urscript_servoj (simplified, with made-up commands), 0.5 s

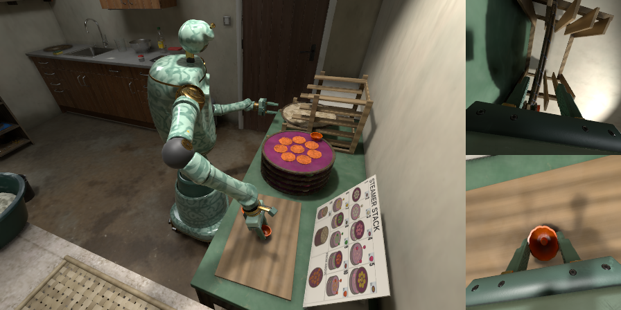R joints 66 96 -105 103 -133 33 -136, 328 -577 38, 34 -14 -93, -36 -93 1, 48. L joints 9 13 12 88 112 -44 14, 570 292 123, 90 -43 0, 0 0 100, 51. Torso joints 327. Base. Camera 193 -1078 837, 4 78 -62, 100 -8 -4
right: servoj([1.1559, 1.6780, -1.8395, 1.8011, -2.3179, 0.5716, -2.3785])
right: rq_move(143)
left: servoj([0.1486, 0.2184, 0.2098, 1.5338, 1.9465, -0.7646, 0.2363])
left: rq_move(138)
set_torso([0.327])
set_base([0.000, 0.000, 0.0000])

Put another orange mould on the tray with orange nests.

right: servoj([1.2284, 1.9435, -1.6687, 2.0837, -2.1752, 0.7909, -2.6397])
right: rq_move(165)
left: servoj([0.1491, 0.2214, 0.2077, 1.5390, 1.9420, -0.7610, 0.2437])
set_torso([0.325])
set_base([0.000, 0.000, -0.0002])
